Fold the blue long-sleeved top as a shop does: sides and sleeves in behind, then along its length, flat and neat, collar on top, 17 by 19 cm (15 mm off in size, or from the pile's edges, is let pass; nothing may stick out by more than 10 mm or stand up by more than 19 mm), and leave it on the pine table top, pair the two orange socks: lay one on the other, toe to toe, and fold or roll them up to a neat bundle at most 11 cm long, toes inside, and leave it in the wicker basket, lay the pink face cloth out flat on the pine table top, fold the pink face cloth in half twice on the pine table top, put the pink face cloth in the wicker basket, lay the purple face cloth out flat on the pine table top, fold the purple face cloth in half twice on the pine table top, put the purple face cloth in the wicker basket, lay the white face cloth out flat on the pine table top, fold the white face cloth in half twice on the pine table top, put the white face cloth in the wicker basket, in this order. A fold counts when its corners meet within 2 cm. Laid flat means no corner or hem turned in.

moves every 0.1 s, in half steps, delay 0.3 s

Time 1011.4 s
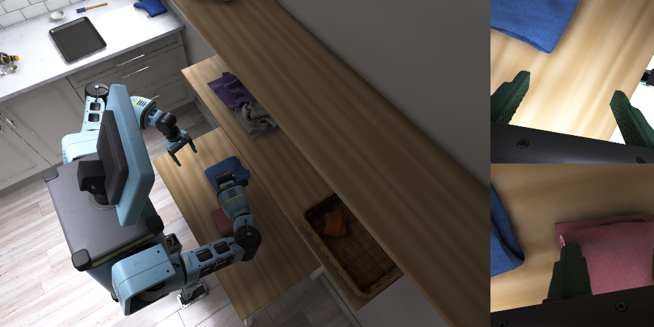C559 R474849402508599493552490415000e489775334 L423822451530591472431500427090e334754488

hold
hold
R500500500500500500510
R495484496e507486500
R487466492500500500519
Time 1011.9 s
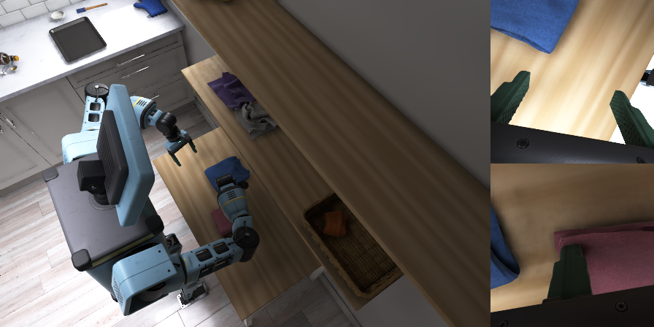C559 R474854402508599493552490415000e488778335 L423822451530591472431500427090e334754488

R482452489
R477448485498500501512
R473454483499500498500
R469466478498500497511
R467474475498500497500
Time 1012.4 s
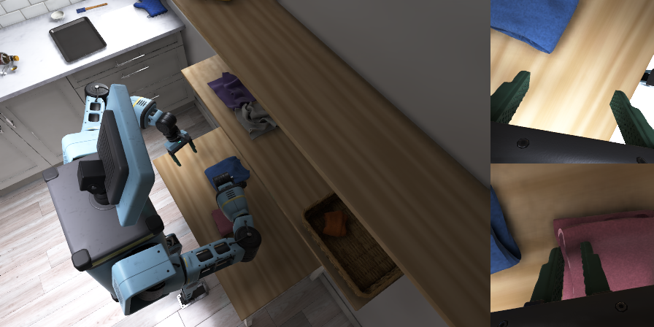C559 R472848401509599493552490415020e490774334 L423822451530591472431500427090e334754488

R463476473499500496512
R456480467e504492499
R456486467498502497500
R472492478
hold
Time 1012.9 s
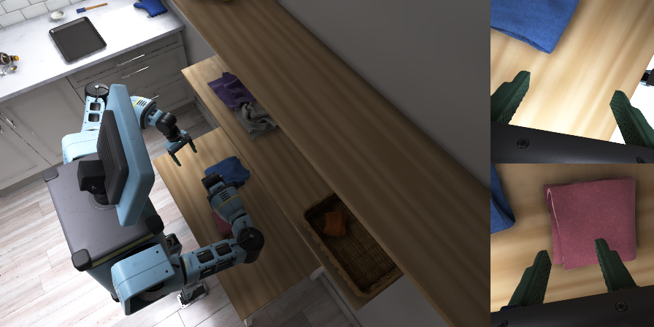C559 R464839395511599492552488415050e492771332 L423822451530591472431500427090e334754488

hold
hold
hold
R494516512492500493500
R490532524483500487500
